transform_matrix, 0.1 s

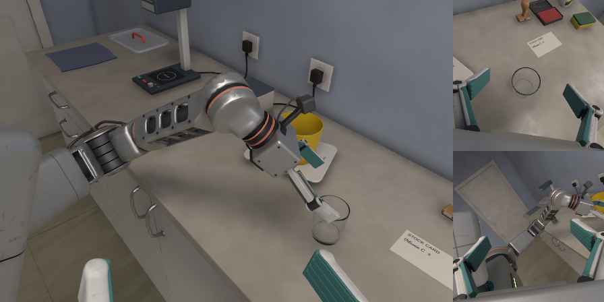R 326 -92 1323, 30 95 -7, 87 -31 -38, 144. L 698 65 1048, 54 -46 -71, -65 -76 0, 136. Camera 246 -198 1520, 49 62 -61, 78 -63 -1
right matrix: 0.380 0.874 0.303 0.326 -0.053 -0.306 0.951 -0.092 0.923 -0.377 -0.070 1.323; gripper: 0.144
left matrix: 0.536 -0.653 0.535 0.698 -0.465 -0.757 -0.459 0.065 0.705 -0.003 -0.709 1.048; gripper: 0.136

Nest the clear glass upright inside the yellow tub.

right matrix: 0.380 0.874 0.302 0.326 -0.053 -0.306 0.951 -0.092 0.923 -0.378 -0.070 1.323
left matrix: 0.536 -0.653 0.536 0.709 -0.464 -0.758 -0.459 0.055 0.706 -0.002 -0.708 1.018; gripper: 0.097
